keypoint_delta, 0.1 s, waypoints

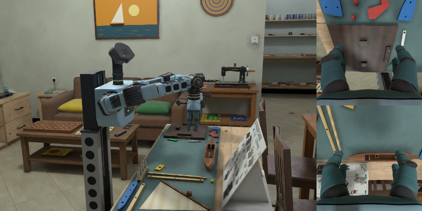R 169 473 1576, 0 100 0, 21 0 98, 112, tips 19 -66 131, 19 66 131, -19 66 131, -19 -66 131. L 243 531 2051, 0 100 0, -21 0 -98, 112, tips 19 66 131, 19 -66 131, -19 -66 131, -19 66 131. Base. Camera 687, 0 23 97, 100 2 0

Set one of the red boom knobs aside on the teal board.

R494502495500499500500499500t500506500i500495500m500495500r500505500 L502502500500500501500500501t500495500i500506500m500506500r500495500 B500500500
